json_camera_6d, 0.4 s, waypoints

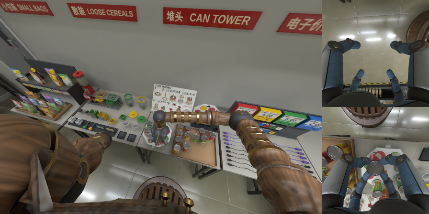R -3 245 849, 1 66 75, -55 -63 56, 46, tips 0 -33 177, 32 0 178, 0 32 177, -33 0 177. L -749 476 784, 0 65 76, 89 -34 29, 120, tips 0 70 179, 69 0 179, 0 -69 179, -69 0 179. Base. Camera 933, 0 -65 -76
{"right": {"position": [-0.003, 0.245, 0.849], "rotation": [-0.837, 0.417, -0.355, -0.548, -0.625, 0.556], "gripper": 0.046, "thumb": [0.000, -0.033, 0.177], "index": [0.032, 0.000, 0.178], "middle": [0.000, 0.032, 0.177], "ring": [-0.033, 0.000, 0.177]}, "left": {"position": [-0.749, 0.476, 0.784], "rotation": [-0.451, -0.679, 0.579, 0.893, -0.343, 0.292], "gripper": 0.120, "thumb": [0.000, 0.070, 0.179], "index": [0.069, 0.000, 0.179], "middle": [0.000, -0.069, 0.179], "ring": [-0.069, 0.000, 0.179]}, "base": [0.000, 0.000, 0.000]}

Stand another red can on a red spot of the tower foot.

{"right": {"position": [-0.020, 0.257, 0.881], "rotation": [-0.864, 0.384, -0.325, -0.503, -0.658, 0.560], "gripper": 0.031, "thumb": [0.000, -0.017, 0.170], "index": [0.006, 0.000, 0.164], "middle": [0.000, 0.008, 0.165], "ring": [-0.007, 0.000, 0.164]}, "left": {"position": [-0.749, 0.476, 0.783], "rotation": [-0.451, -0.679, 0.579, 0.893, -0.344, 0.291], "gripper": 0.121, "thumb": [0.000, 0.070, 0.179], "index": [0.070, 0.000, 0.179], "middle": [0.000, -0.070, 0.179], "ring": [-0.070, 0.000, 0.179]}, "base": [0.000, 0.000, 0.000]}
